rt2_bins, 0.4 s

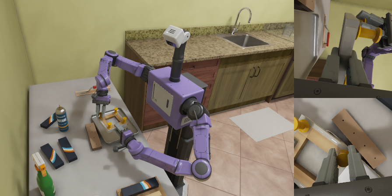R 476 -128 177, 22 26 -94, 77 -64 0, 22. L 417 -28 133, 8 -100 2, -4 2 100, 18. Base. Camera 832 817 987, -49 -67 -56, -84 54 8

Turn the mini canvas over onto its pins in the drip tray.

0 128 128 127 128 128 128 125 127 128 128 128 128 128 228 128 128 128
